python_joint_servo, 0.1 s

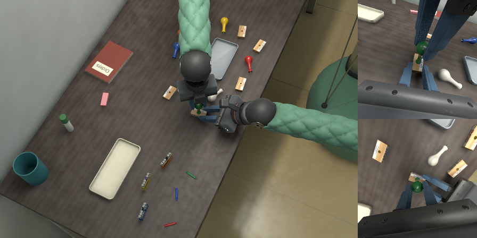R joints -18 113 8 109 107 -72 -11, 640 -605 850, 0 0 -100, -54 84 0, 27. L joints 85 -12 -95 77 -93 28 -2, 641 -581 799, 0 -84 -55, -100 0 0, 24. Torso joints 464. Camera 1245 -334 2022, -40 -23 -88, -37 93 -8
right.servo_j([-0.315, 1.964, 0.138, 1.901, 1.860, -1.264, -0.197])
right.gripper.move(0.027)
left.servo_j([1.485, -0.205, -1.656, 1.346, -1.619, 0.486, -0.033])
left.gripper.move(0.024)
torso.move(0.464)

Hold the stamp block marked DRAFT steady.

right.servo_j([-0.335, 1.922, 0.189, 1.901, 1.831, -1.305, -0.677])
right.gripper.move(0.024)
left.gripper.move(0.001)
